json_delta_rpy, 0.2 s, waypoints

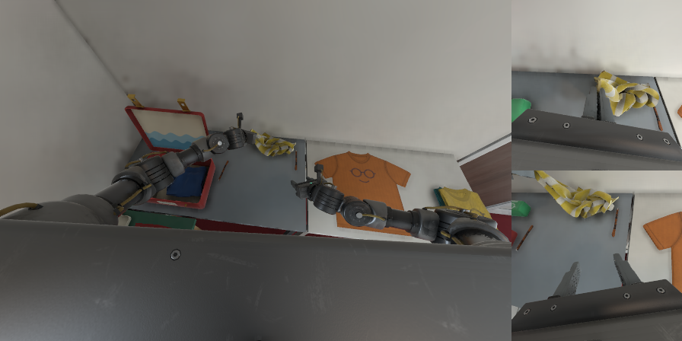R 439 -172 163, 64 20 -74, 30 -96 0, 60. L 690 64 165, 72 -23 -66, -29 -96 2, 3. Base. Head 3 61. Camera 116 3 826, 48 3 -88, 5 -100 0

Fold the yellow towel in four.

{"right": {"position": {"x": 0.0, "y": -0.2, "z": 0.1}}, "left": {"position": {"x": -16.1, "y": -1.1, "z": 24.6}, "rotation": {"roll": -0.4, "pitch": -1.2, "yaw": -5.5}, "grip": 0.01}}
